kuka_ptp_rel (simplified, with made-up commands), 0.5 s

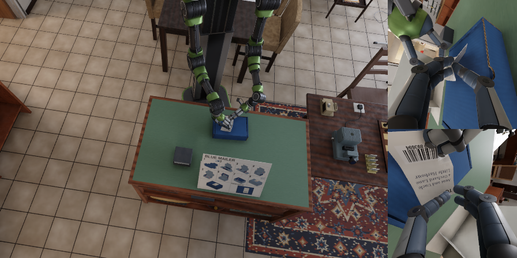R joints -12 9 82 4 -85 -42, 580 -40 127, 43 58 -69, 40 56 73, 5, tips 0 -12 145, 12 10 147, -12 10 147. L joints -4 1 77 39 -76 -59, 507 4 119, 39 -88 -28, -42 10 -90, 0, tips 0 6 144, 12 -5 145, -12 -4 146. Torso joints 789. Base. Camera 1313 -505 1797, -41 12 -90, 19 98 5

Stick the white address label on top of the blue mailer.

R: PTP_REL {A1 0.01, A2 0.06, A3 -0.10, A4 0.00, A5 0.02, A6 -0.01}
R: GRIP(5.4)
L: PTP_REL {A1 -3.90, A2 -5.24, A3 5.33, A4 -0.73, A5 8.40, A6 11.12}
L: SET_index({index_x 0.0, index_y 0.5, index_z -0.9})
